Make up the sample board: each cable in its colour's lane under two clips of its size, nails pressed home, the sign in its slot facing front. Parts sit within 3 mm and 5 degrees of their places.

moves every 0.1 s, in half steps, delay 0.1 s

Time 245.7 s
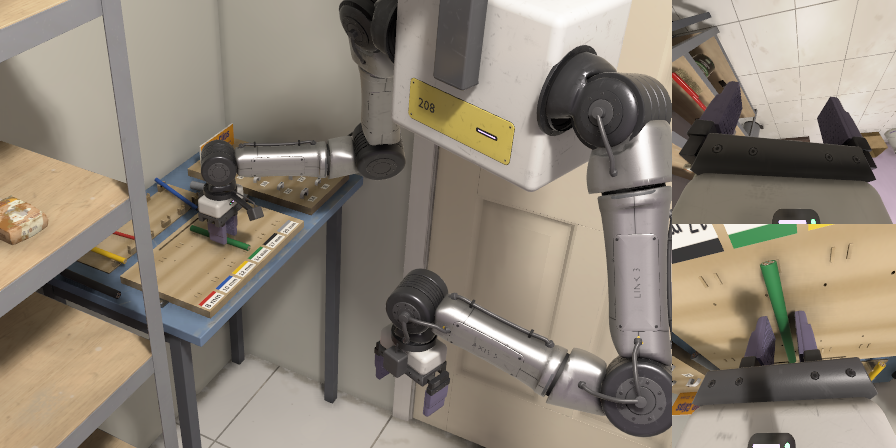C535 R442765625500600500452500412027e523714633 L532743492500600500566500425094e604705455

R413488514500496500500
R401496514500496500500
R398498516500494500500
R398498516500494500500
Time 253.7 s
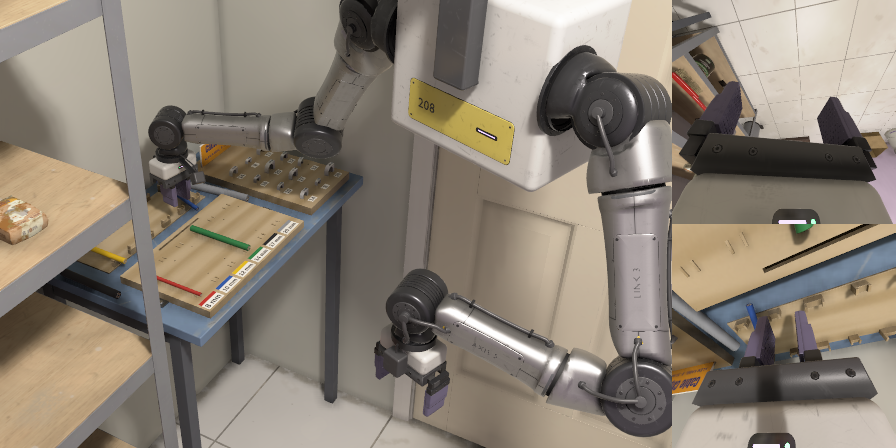C535 R413761657501600500437500423028e494706640 L531743492500600500566500425094e604705455

R490512582501508502500
R492518553
R495518526
R500514507
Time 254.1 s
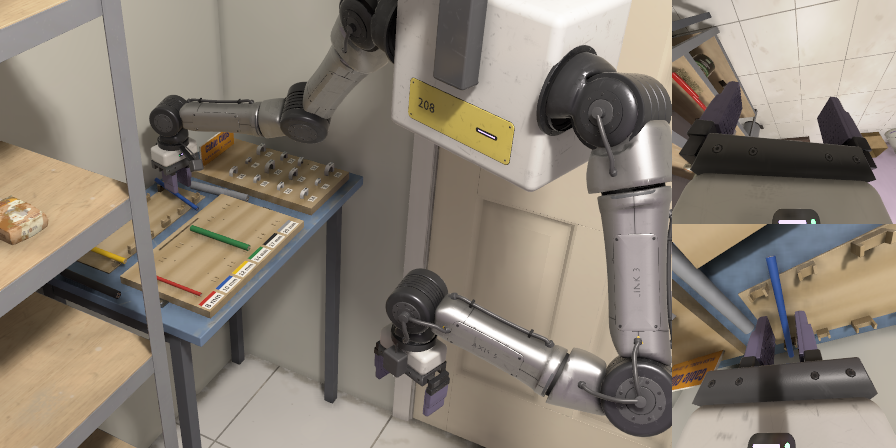C535 R411764672500600500433500425028e487701645 L531743492500600500566500425094e604705455

hold
hold
hold
R497500499501500502500
R498500501505500504500
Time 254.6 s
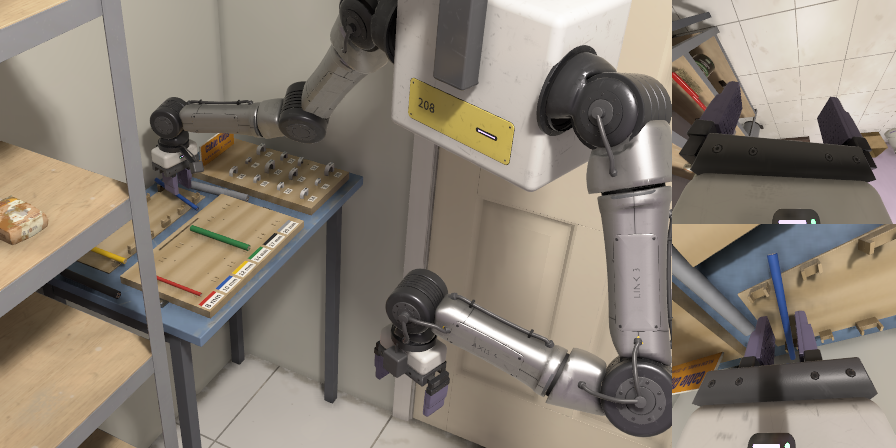C535 R412765672500600500433500425028e487701645 L531743492500600500566500425094e604705455

R500500500507500508500
R502504499509500511500
R503516498508502509500
R502526496507502508500
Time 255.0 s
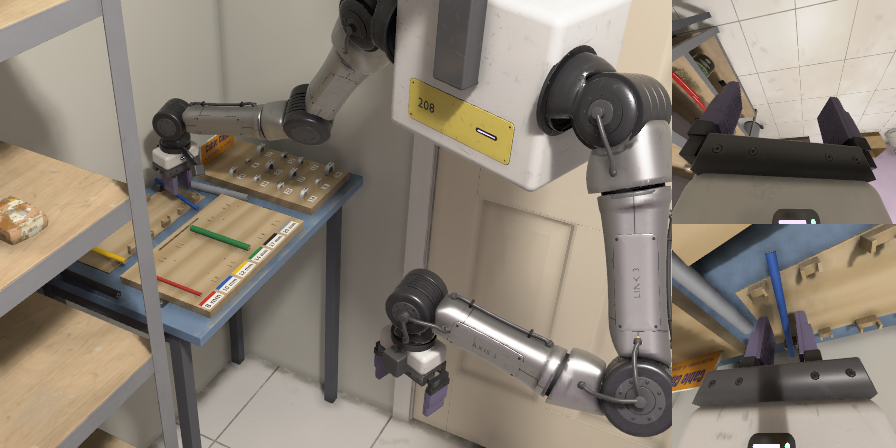C535 R411765672495600505433500425028e490702645 L531743492500600500566500425094e604705455

R501528497
R500522500
R499512503
R498504501
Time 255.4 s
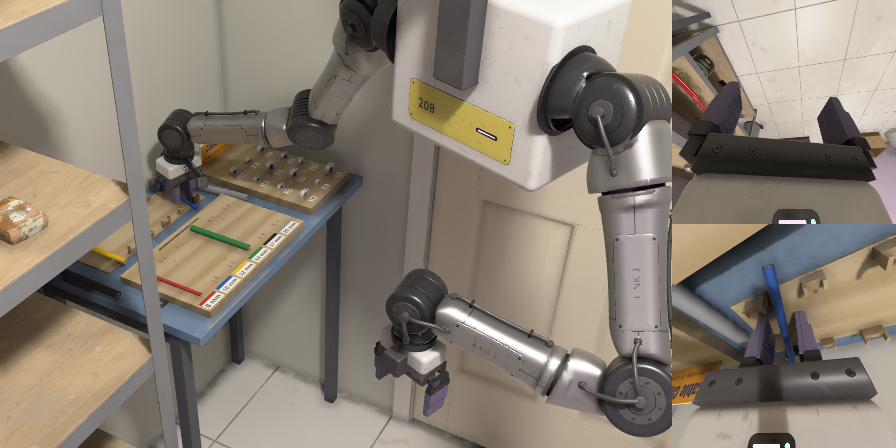C535 R412771672492599508433500426028e491704643 L531743492500600500566500425094e604705455

hold
R501500497500500500472
hold
hold
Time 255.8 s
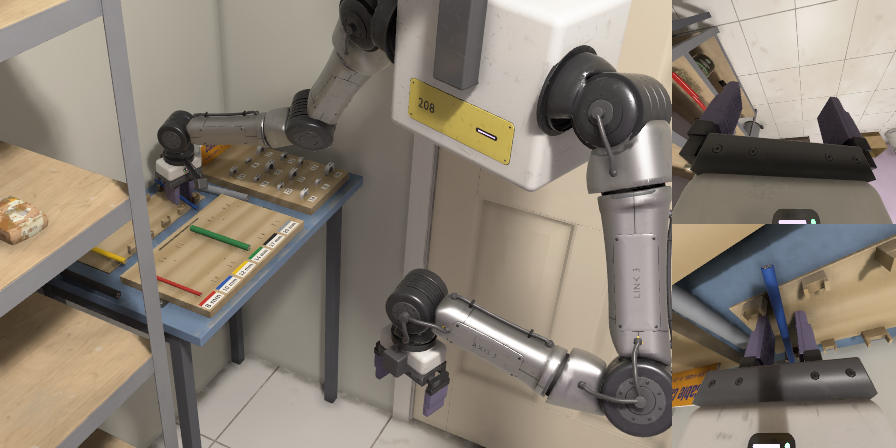C535 R412771672491599508433500426028e490704643 L531743492500600500566500425094e604705455

hold
hold
hold
hold
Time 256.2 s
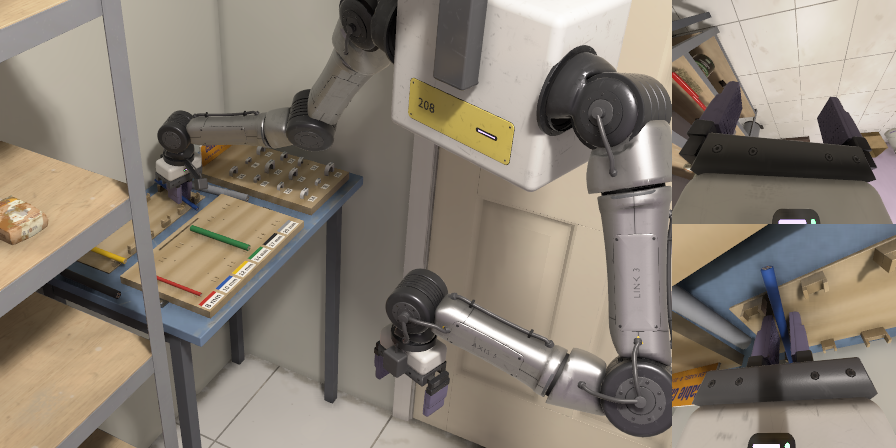C535 R412771672491599508433500426012e490704643 L531743492500600500566500425094e604705455

hold
R501498502
R500488500
R499474498
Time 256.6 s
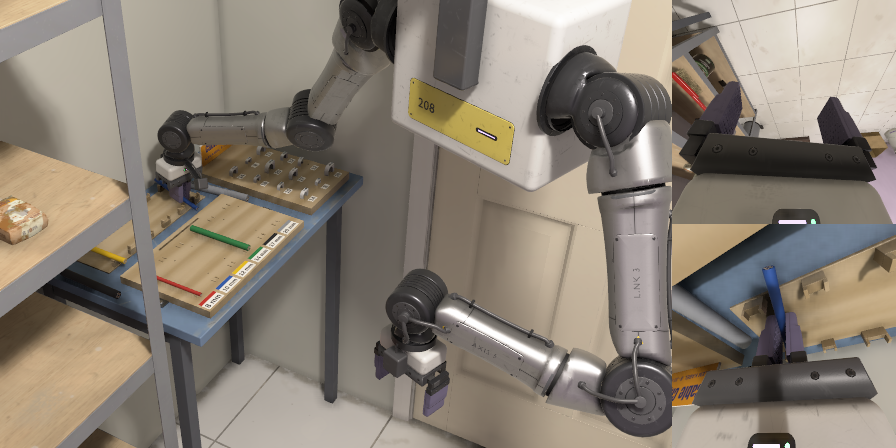C535 R412771672491599508433500426009e491704643 L531743492500600500566500425094e604705455

R504466486500498500500
R510464469499496498500
R516476437498494497500
R522488411497492495500
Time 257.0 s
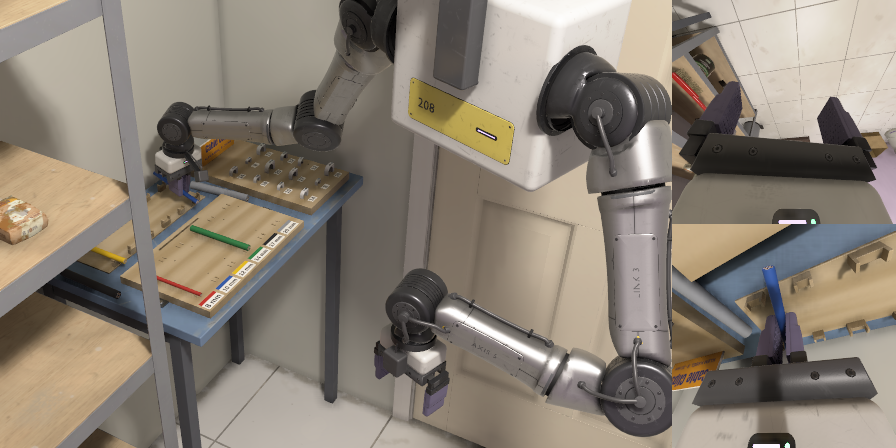C535 R413764667492599507434500425009e494704644 L531743492500600500566500425094e604705455

R524498395497490495500
R526500390497490495500
R526502387497490495500
R526502387495490496500
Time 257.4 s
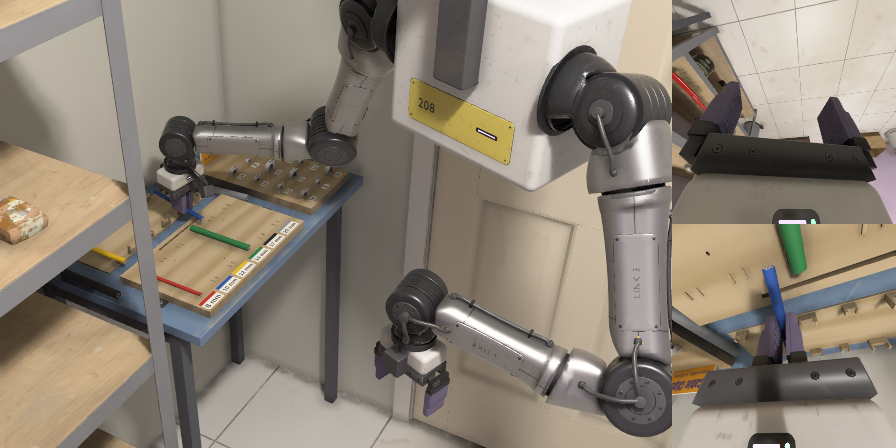C535 R418763645495600505440501420009e501710638 L531743492500600500566500425094e604705455

R526502390495490496500
R526500390495490496500
R525500388498490497500
R526502390498490497500
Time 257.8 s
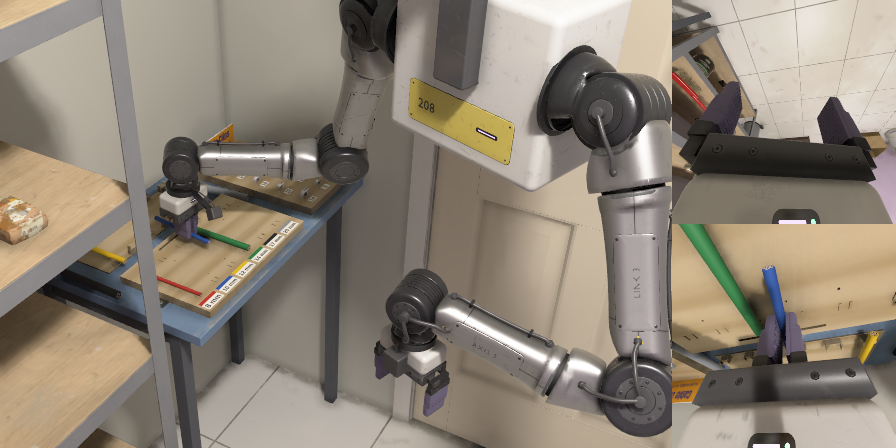C535 R424763621497600502446501416009e506714629 L531743492500600500566500425094e604705455

R525508400495490496500
R520512416495492496500
R513518448
R506520475
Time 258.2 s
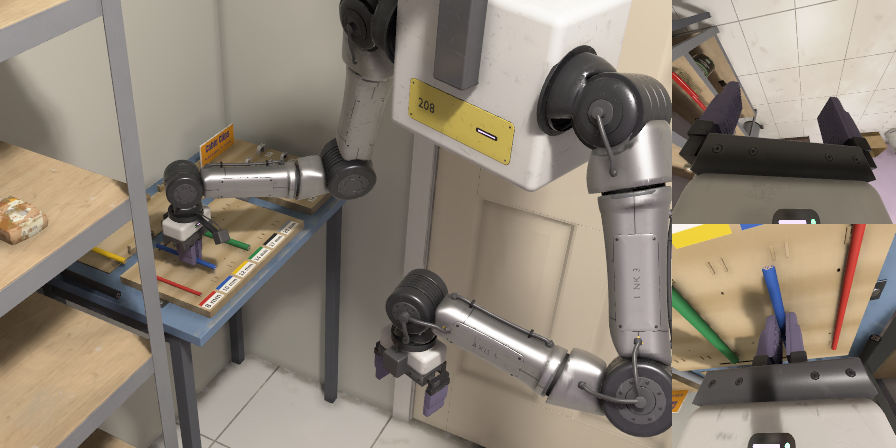C535 R429765602500600500451500413009e508718620 L531743492500600500566500425094e604705455

R503516494
R500506500
hold
R498498501500498500500
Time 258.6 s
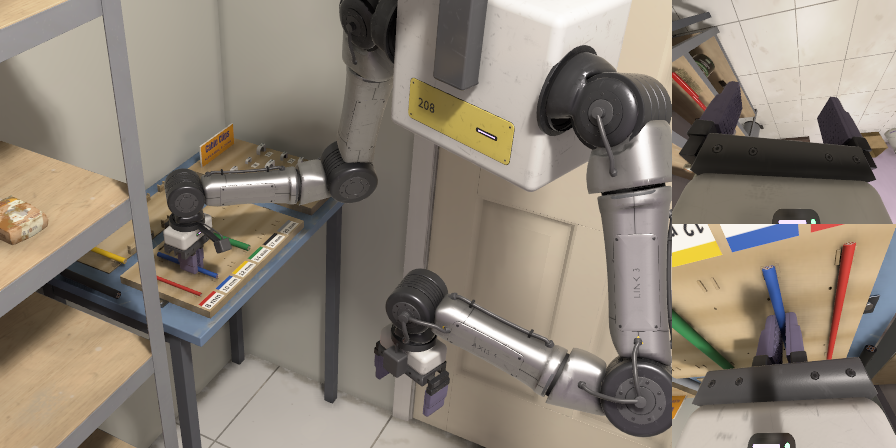C535 R429768600500600500451500413009e509718618 L531743492500600500566500425094e604705455

hold
R500500500500500500500
hold
R500506500
R500508500500500500515
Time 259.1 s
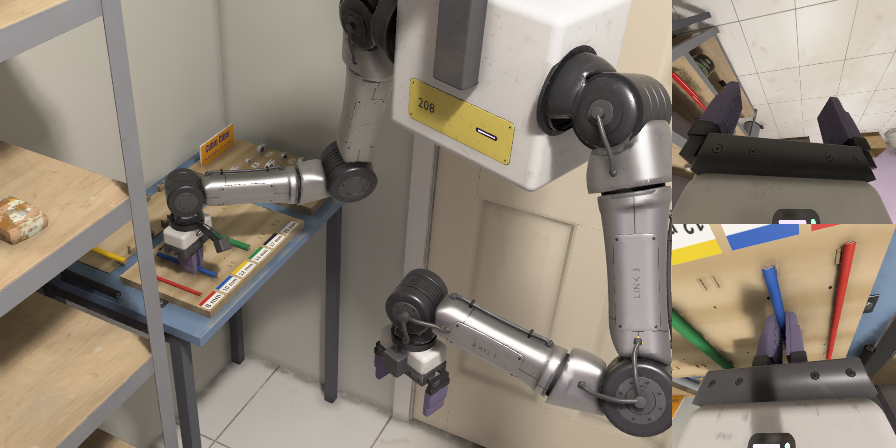C535 R429767600500600500452500412009e509718618 L531743492500600500566500425094e604705455

R500506500
hold
hold
hold
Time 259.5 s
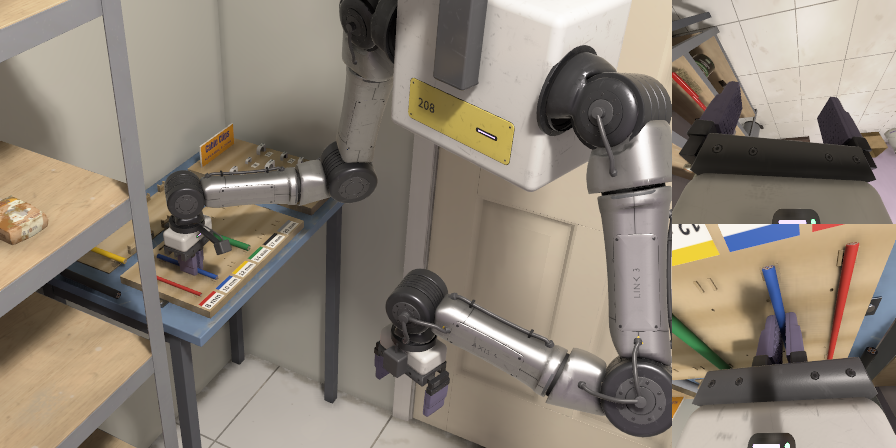C535 R429769600500600500452500412012e509718618 L531743492500600500566500425094e604705455

hold
R500498500
R500490500
R494478501500500500506
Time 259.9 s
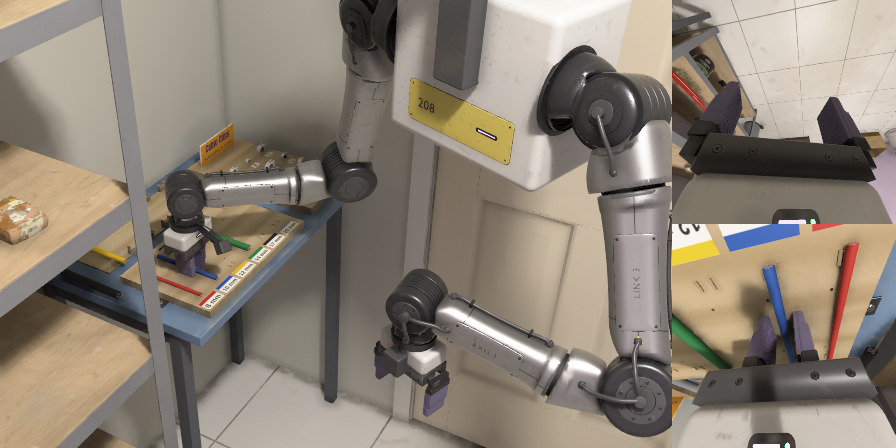C535 R429769600500600500452500412024e509718618 L531743492500600500566500425094e604705455

R475468508
R450466513
R423476522
R404488526
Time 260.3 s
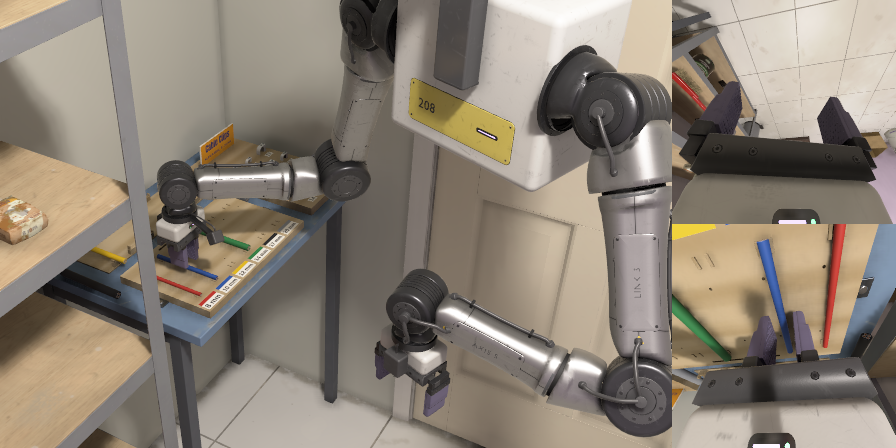C535 R424763601500600500452500412024e504718619 L532743492500600500566500425094e604705455

R394494530
R394498530
R394500530
R396500529
